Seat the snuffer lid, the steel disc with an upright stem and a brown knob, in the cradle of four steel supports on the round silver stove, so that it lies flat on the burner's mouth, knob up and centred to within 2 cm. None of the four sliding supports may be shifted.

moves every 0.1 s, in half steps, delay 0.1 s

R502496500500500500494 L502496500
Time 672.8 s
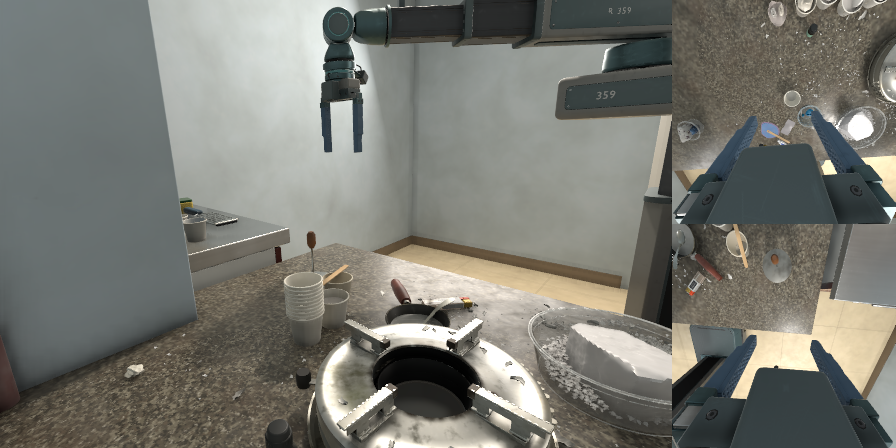C513 R502508449500600500429500570080e528445449 L594508260500600499429501570080e612445278

R500496498500502502500
R497496492498504502488 L500496498498500502500
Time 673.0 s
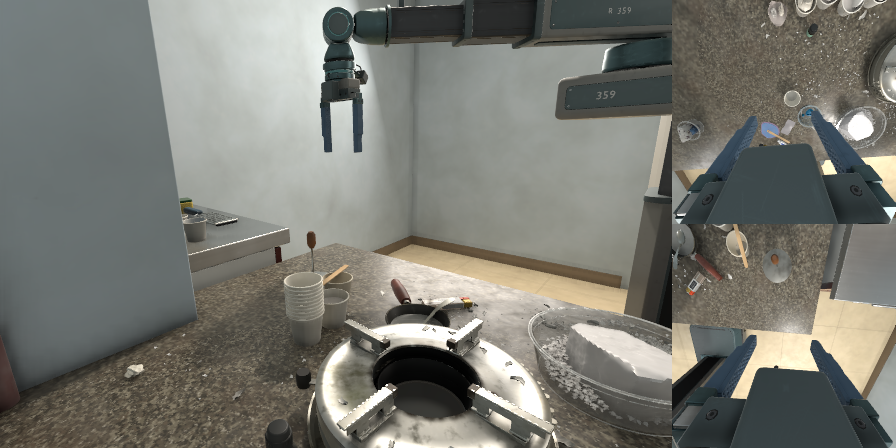C513 R502508449500600500429500570080e528445449 L594508260500600499429501570080e612445278

R492496481497510506500 L496496496495500506500
R487496472495516510489 L495496491493500507500
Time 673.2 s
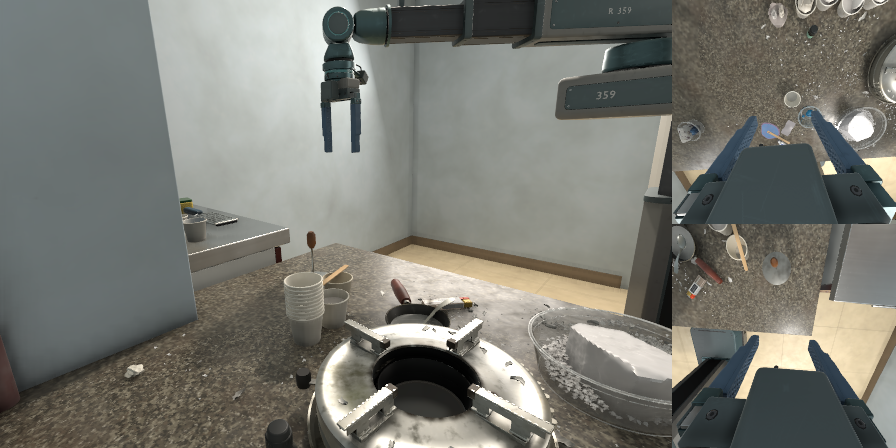C513 R501508448499600499430500572068e528445449 L593508260499600498429501570080e612445278

R482494462493520511500 L493496489491500509500
R477494455493524513494 L489494487491500511500
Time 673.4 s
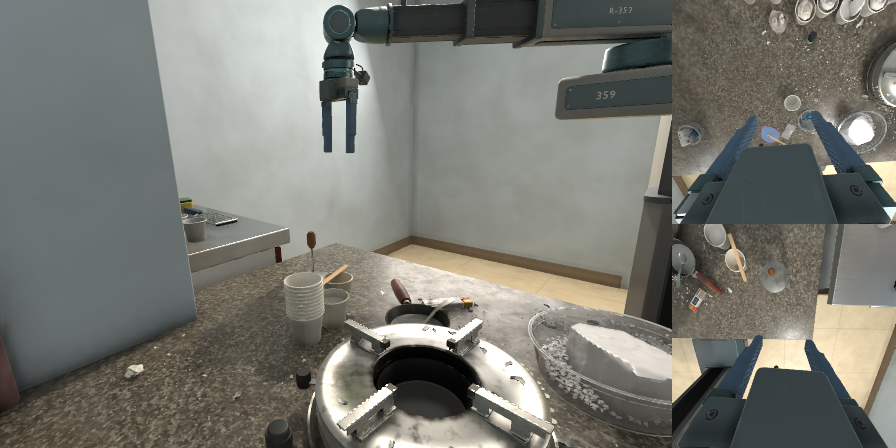C513 R499508443494600497437499578062e528445446 L592508259496600495429501570080e614445279

R473492453492526515500 L487494487489500511500
R471492453492528515500 L490492485489500511500
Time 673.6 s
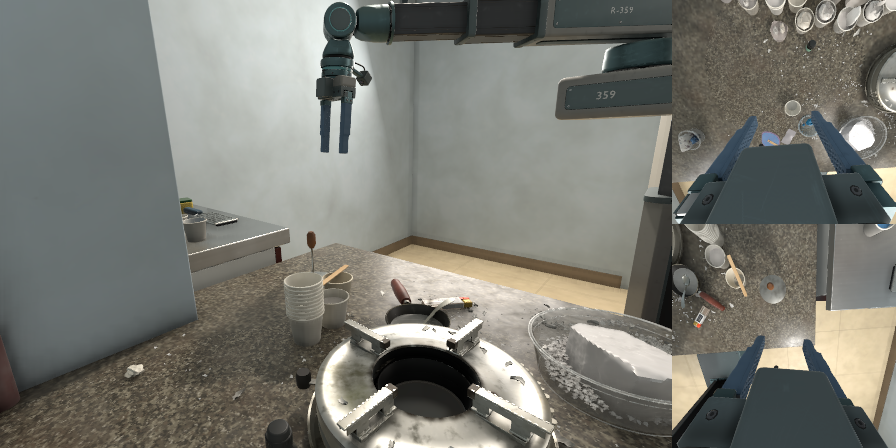C513 R495508438488599495445498583056e528445442 L591508257492599491429500570080e614445280

R471490451492528515500 L489492487489500511500
R473490453492526515500 L489490487489500511500
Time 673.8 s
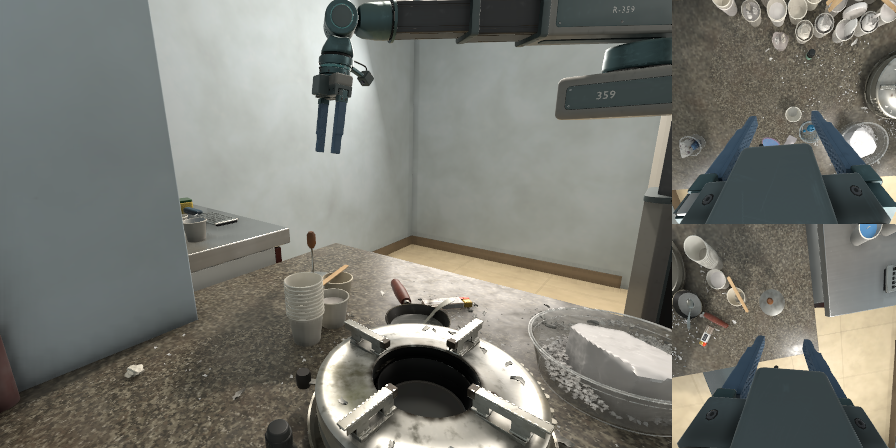C513 R492507433483598494454497589056e529445438 L589507256488598487429500570080e615445281

R473488453492526515500 L487490487489500511500
R473488453492526515500 L487488487489500513500
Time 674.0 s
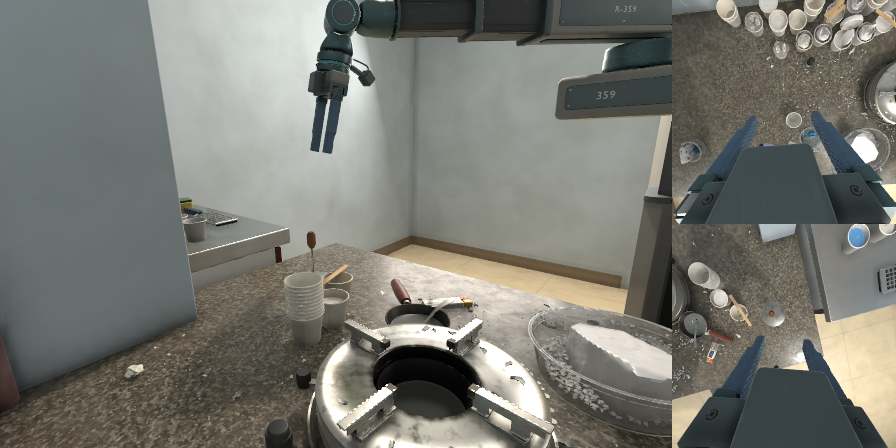C513 R489506428477597493463497593056e529445434 L588507254484597483429501570080e616445282

R475488455493524513500 L489488487491500511500
R478488461493522513500 L493488489491500509500
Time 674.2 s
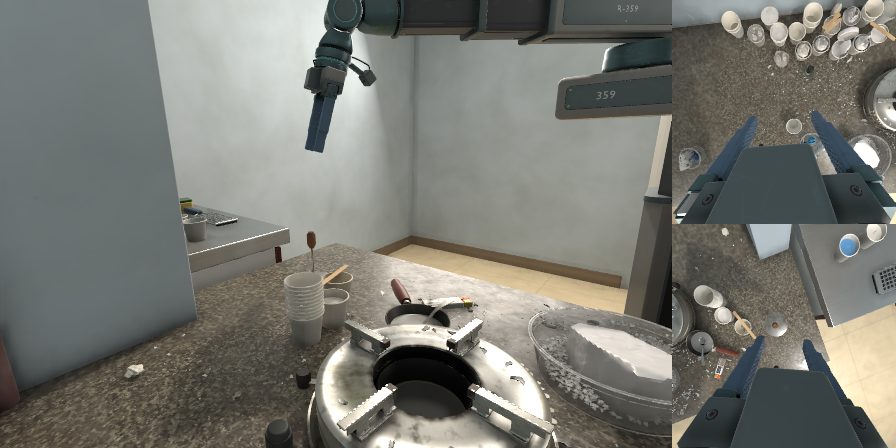C513 R486506424472596493470498595056e529445432 L586506253481596480429500570080e617445282

R485488472493518509500 L493490491493500507500
R492490483495510506500 L496492496495500506500
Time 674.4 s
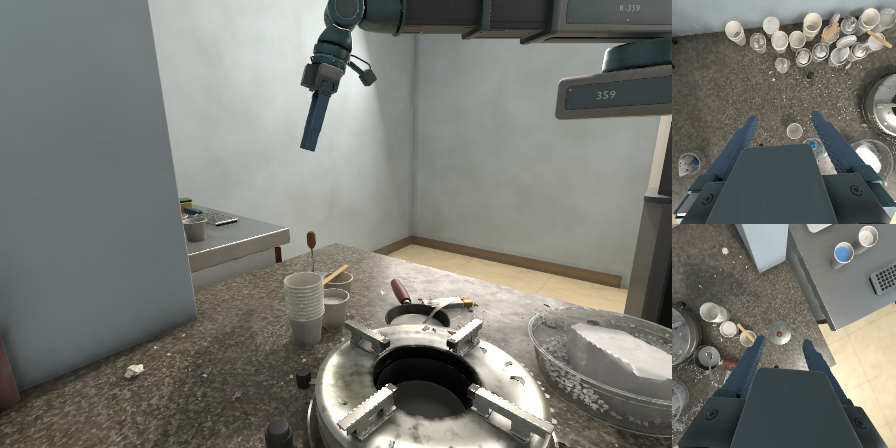C513 R484505420468594493478499598056e529445429 L585505252478595477429500570080e618445283

R495492491498506504500 L500494498
R500496496500502502500
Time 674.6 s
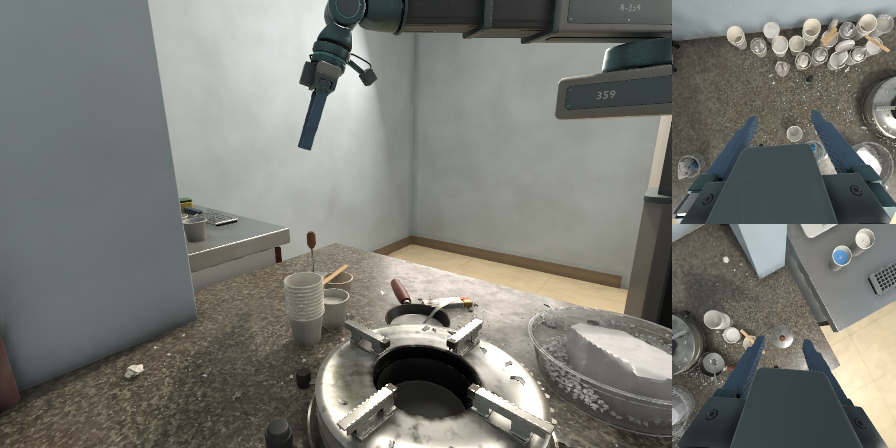C513 R483504418466594493482500598056e530445427 L585505251476594476429500570080e618445283

L502496500
hold
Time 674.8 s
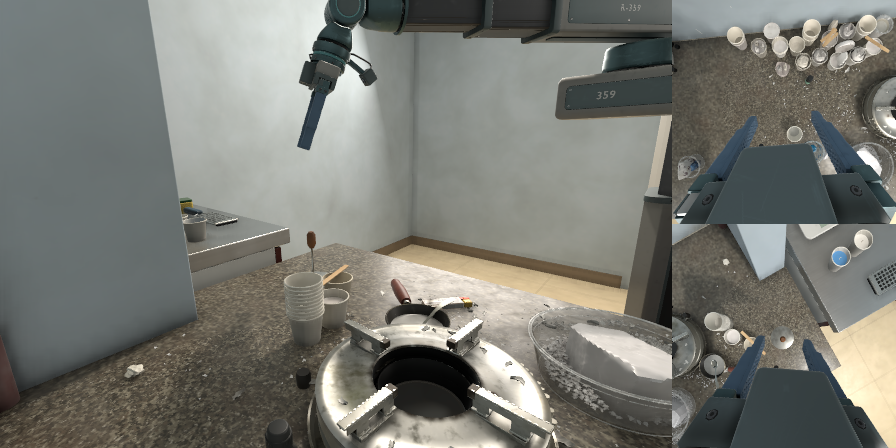C513 R483504418466594493482500598056e530445426 L585505251476594476429500570080e618445283

L502496500
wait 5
L504496502
hold
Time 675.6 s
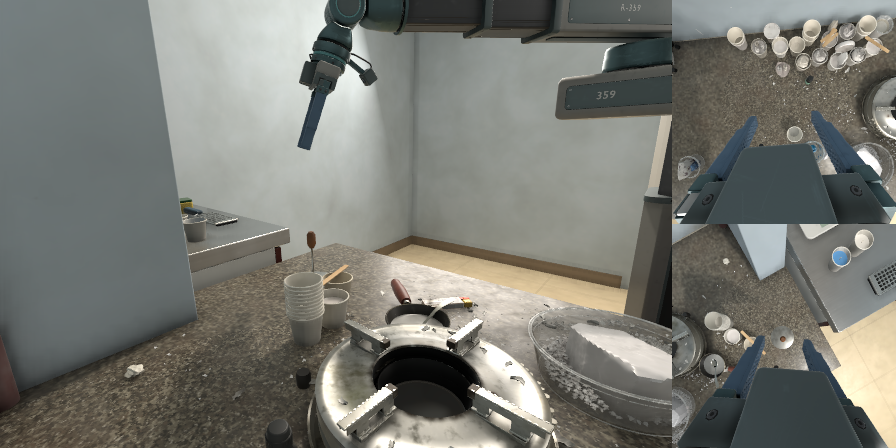C513 R483504418466594493481500598056e530445426 L585505251476594476429500570080e618445283

hold
hold
R502500500 L502498500
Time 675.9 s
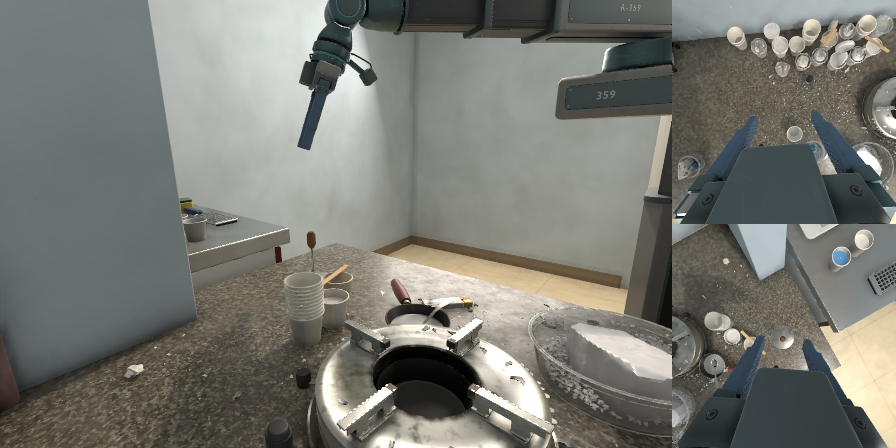C513 R483504418466594493481500598056e530445426 L585505251476594476429500570080e619445283

R502508500e500512500 L502508500e500512500
R502522500e500526500 L502522500e500526500
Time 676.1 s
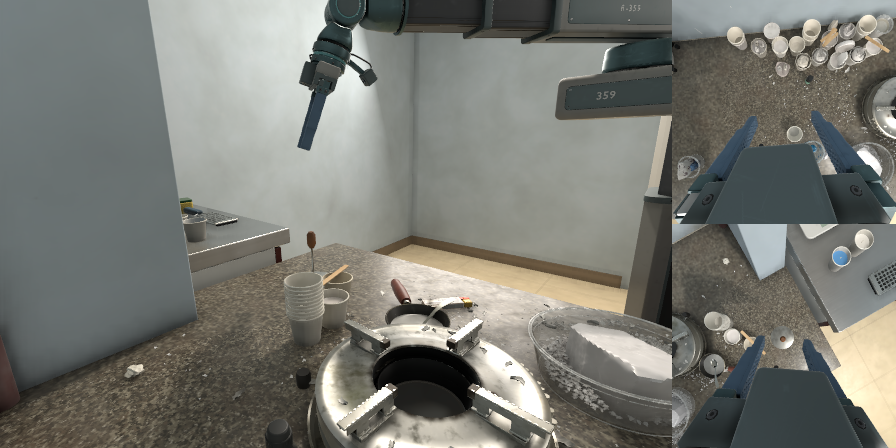C513 R483505418466594493481500598056e530446426 L585505251476594476429500570080e619446283

R502536500e498538500 L502536500e500538500
R502546502e496544500 L502546500e498544498
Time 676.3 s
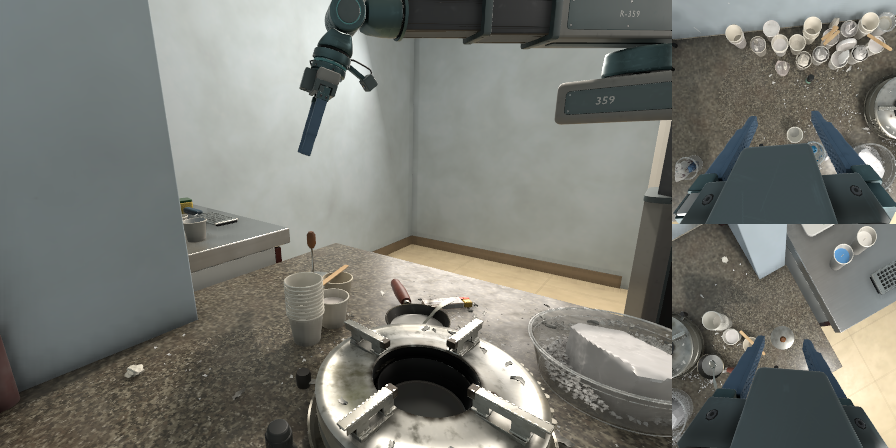C513 R483509418466594493481500598056e530450426 L585509251476594476429500570080e618450283

R502556502e490546499 L504556500e494546495
R502554500e492544497 L504554500e494544495
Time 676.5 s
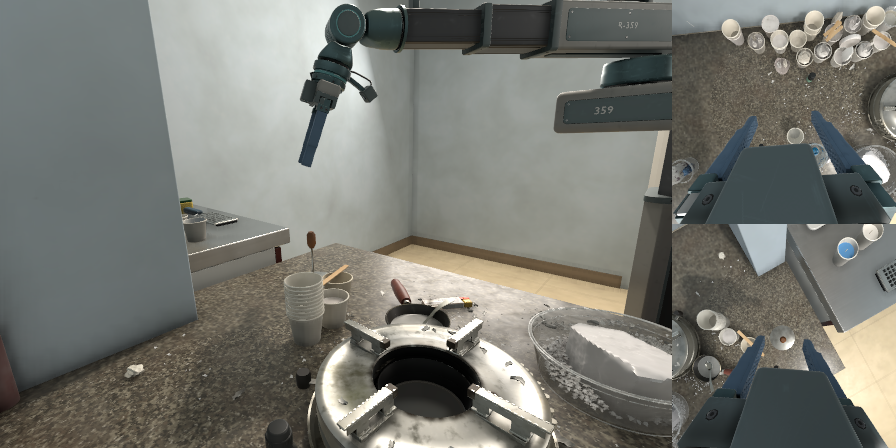C513 R483515418467594494481500598056e529456426 L585515251477594477429500570080e618456283

R502550500e498544498 L502550500e498544500
R504550500e498544500 L502550500e498544500
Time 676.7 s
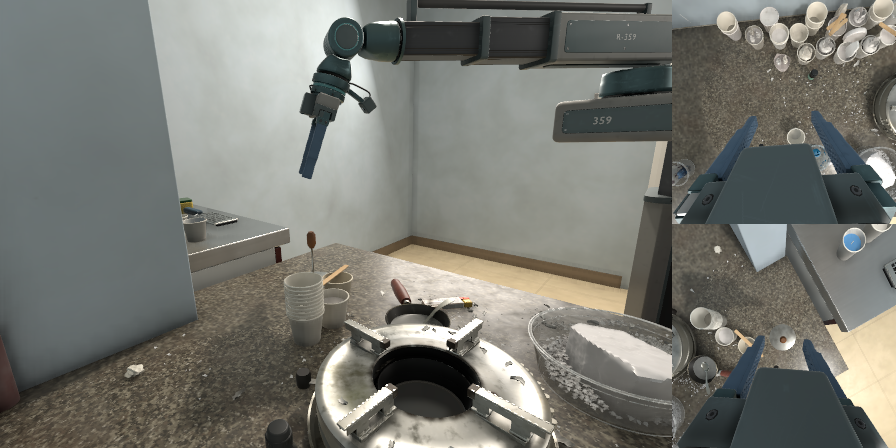C513 R483519418467594494481500598056e529458426 L585519251477595477429500570080e618458283

R502552500e498544500 L502552502e498544500
R502550500e498544500 L502550502e500544502
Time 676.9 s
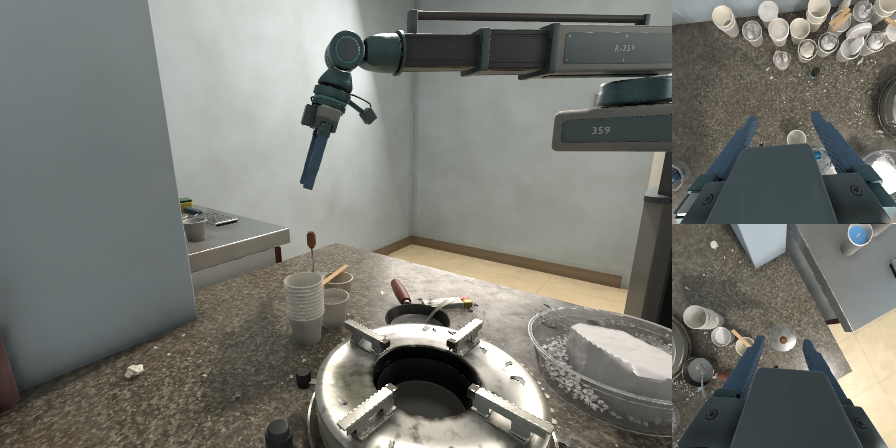C513 R483524418467594494481500598056e529463426 L585524251477595477429500570080e618463283

R502552500e498544500 L502552500e498544500
R502550500e498544500 L502550500e500544500
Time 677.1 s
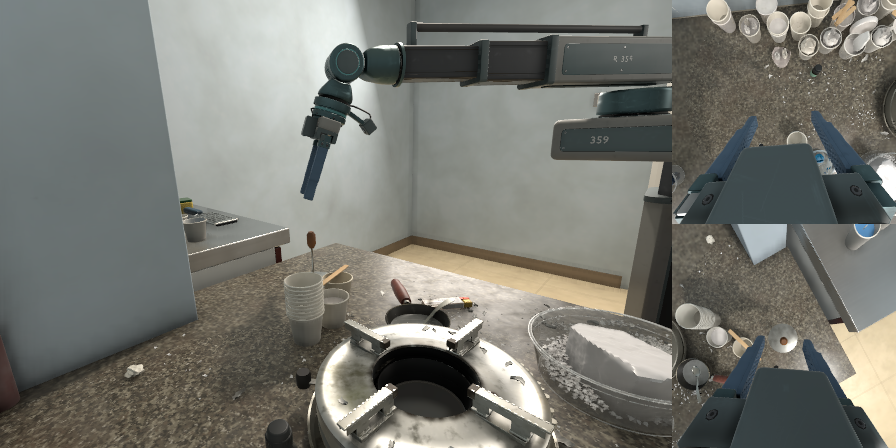C513 R483529418467594494481500598056e529468426 L585529251477595477429500570080e618468283

R502550500e498544500 L502550500e500544500
R502550502e500544500 L502550500e500544502
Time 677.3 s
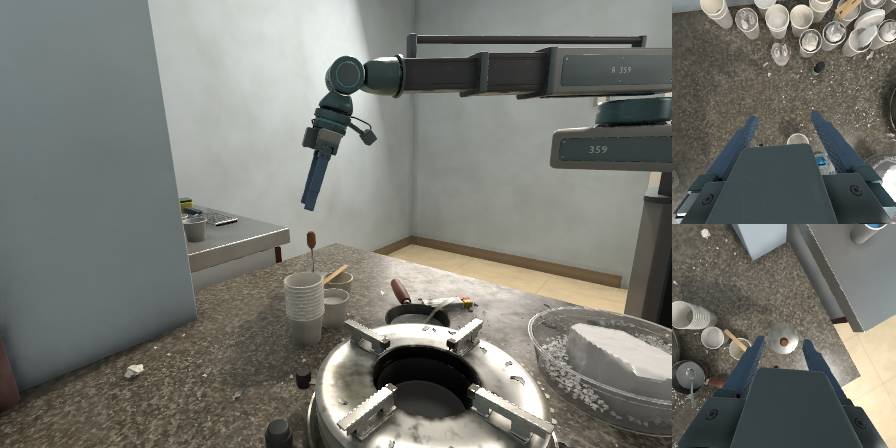C513 R483533418467594494481500598056e529473426 L585534251477595477429500570080e618473283

R502542502e504544500 L502542500e504544504
R502530500e506536501 L502530500e505536507
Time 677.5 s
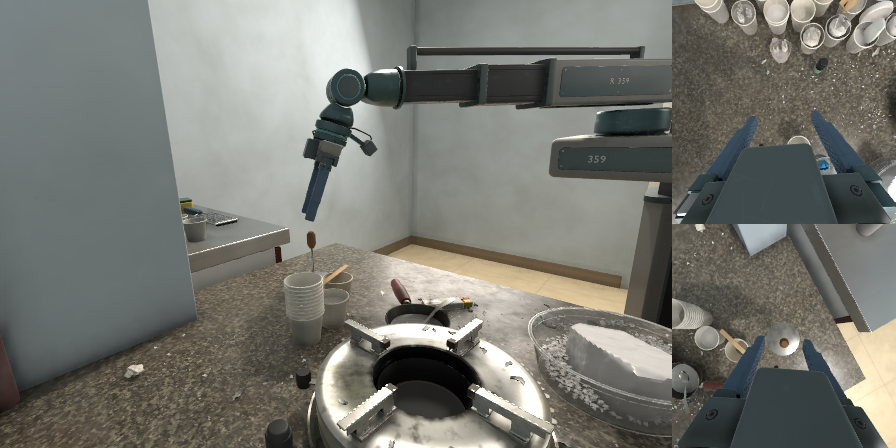C513 R483540418466594494481500598056e529480426 L585540251477594477429500570080e618480283

Re504518500 L504512502498500502500e504518504
R502498500 Le502502502
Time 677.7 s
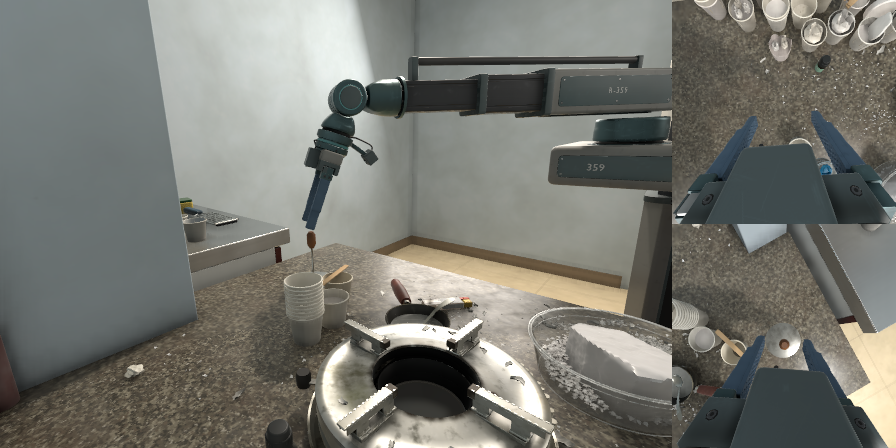C513 R483542418466594493481500598056e530483426 L585542251476594476429500570080e619483283

L502494500
hold
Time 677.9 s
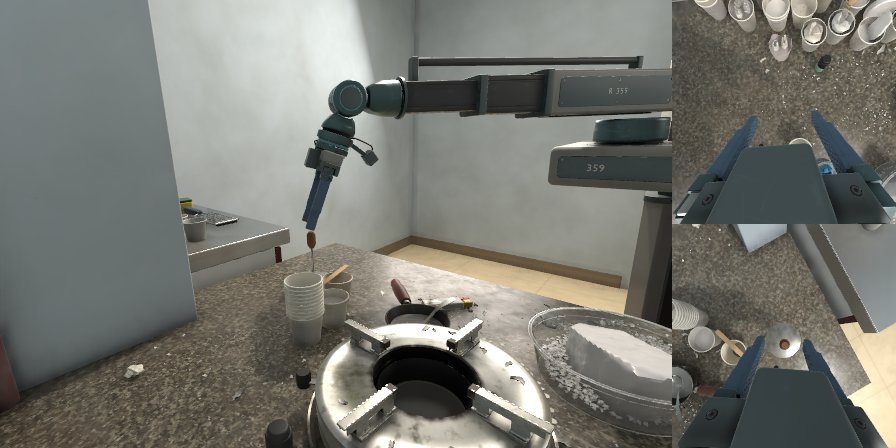C513 R483542418466594493481500598056e530483426 L585542251476594476429500570080e619483284

hold
hold
R502504500e500508500 L502504500e500508500
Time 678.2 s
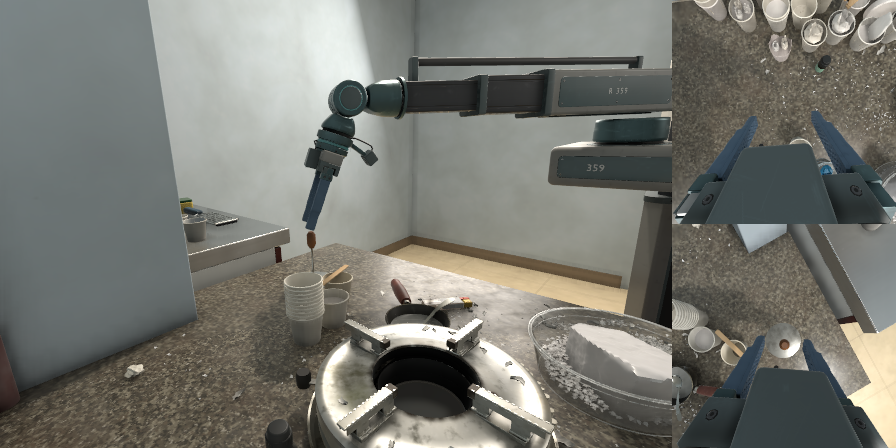C513 R483542418466594493481500598056e530483426 L585542251476594476429500570080e619483284

R502520500e500524500 L502520500e500524500
R502536500e498538500 L502538500e498538498
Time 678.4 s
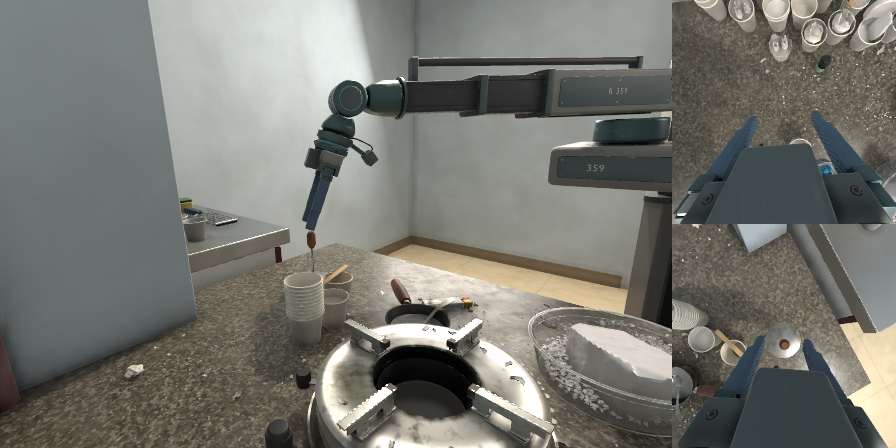C513 R483542418466594493481500598056e530483426 L585542251476594476429500570080e619483283

R502548500e496546500 L502548500e496546498
R502550500e494546497 L502550500e496546498
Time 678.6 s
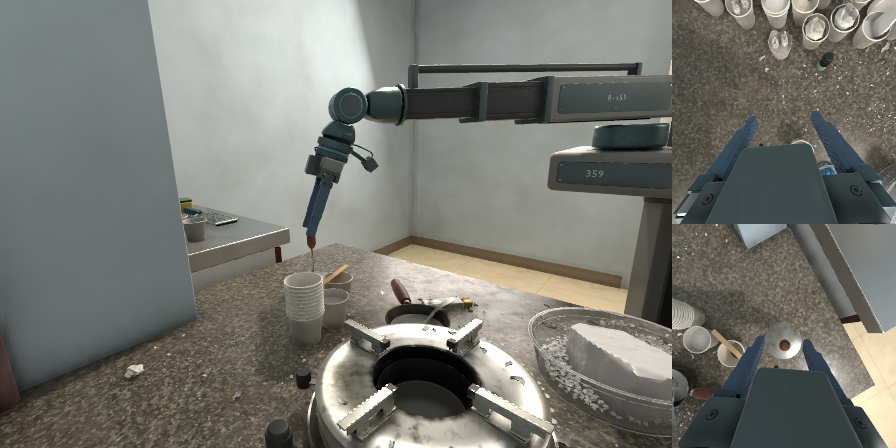C513 R483546418466594493481500598056e530487426 L585546251476594476429500570080e619487283

R502546500e498544500 L502546502e498544500
R502536500e504542500 L502536502e502542502
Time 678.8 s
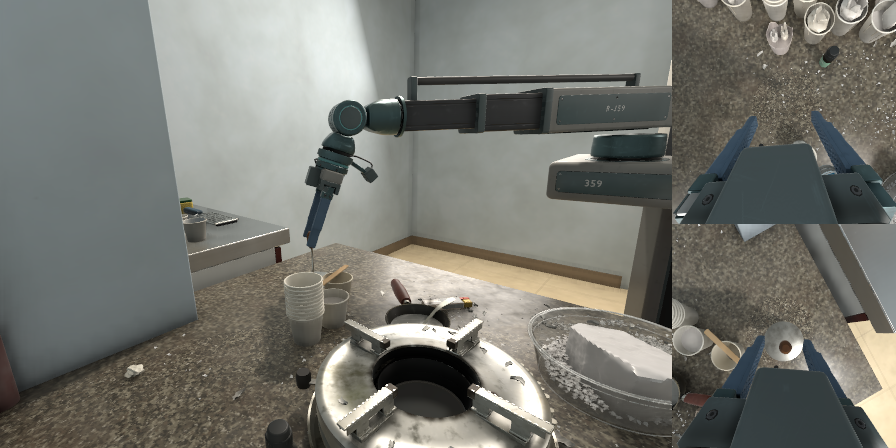C513 R483553418466594493481500598056e529495426 L585553251476594476429500570080e618495283

R502518502e504524500 L502518500e502524502
hold
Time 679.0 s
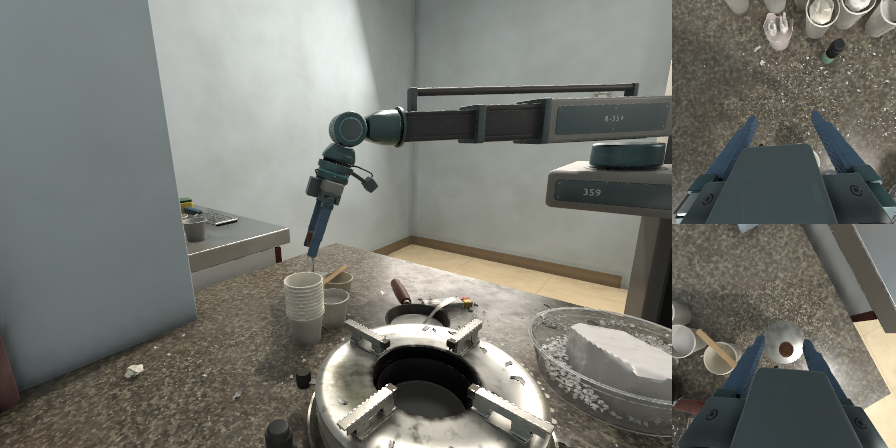C513 R483556418466594493481500598056e530497426 L585556251476594476429500570080e619497284

L502494500
hold
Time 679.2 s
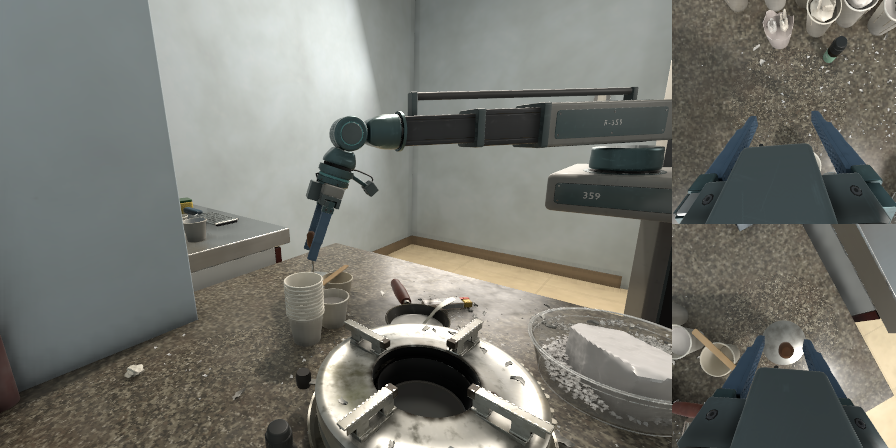C513 R483557418466594493481500598056e530498426 L585557251476594476429500570080e619498284

hold
R500496502500500500484
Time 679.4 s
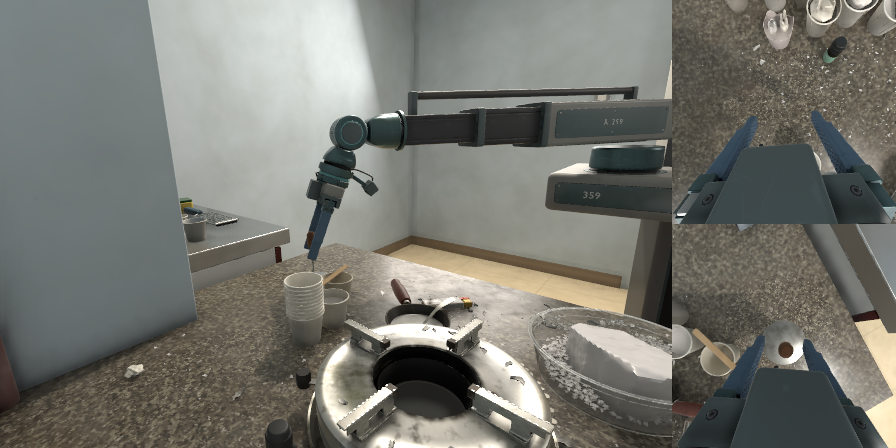C513 R483557418466594493481500598056e530498426 L585557251476594476429500570080e619498283

R496496502500500500460
R496496502500500500460
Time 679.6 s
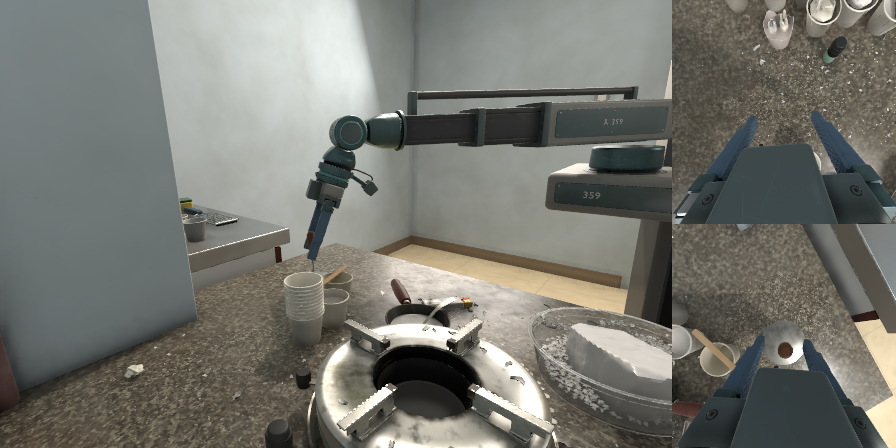C513 R482557418466594493481500598052e529498427 L585557251476594476429500570080e619498283

R500496502500500500460
R502496502500500500462
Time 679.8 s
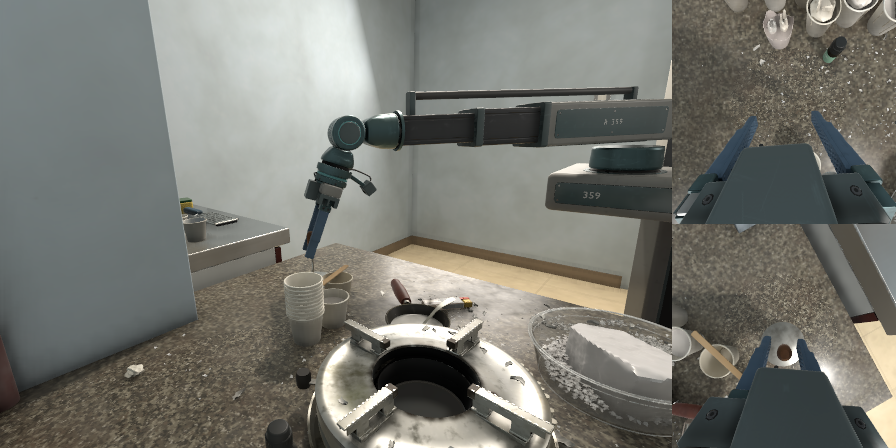C513 R482557418466594493481500598030e529498427 L585557251476594476429500570080e619498283

R502496500
hold
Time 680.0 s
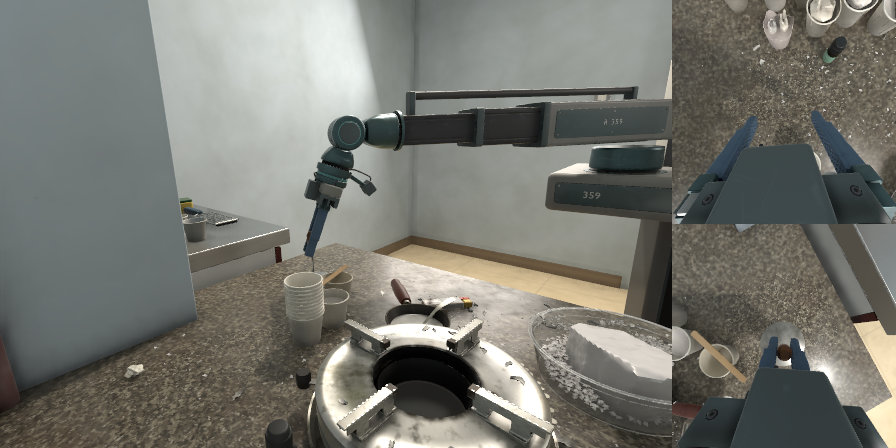C513 R482557418466594493481500598017e529498427 L585557251476594476429500570080e619498283

hold
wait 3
R502488500e500492500 L502488500e500492500
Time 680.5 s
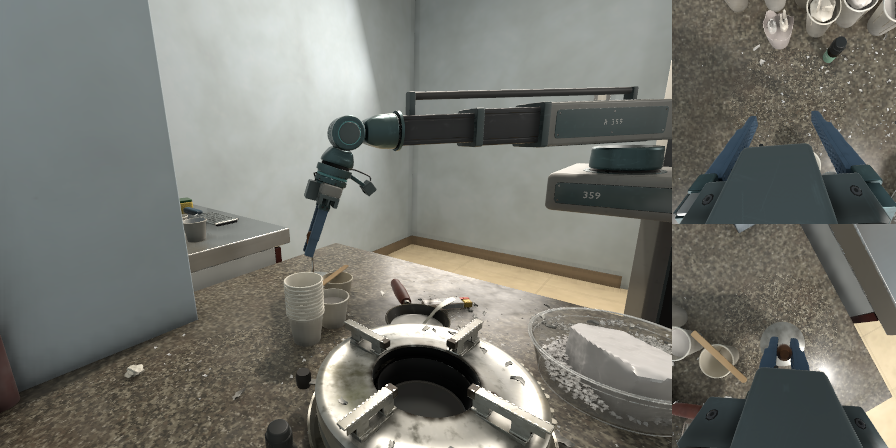C513 R482557418466594493481500598017e529498427 L585557251476594476429500570080e619498283

R502472500e500478500 L502474500e500478500
R502456500e502464500 L502456500e502464502
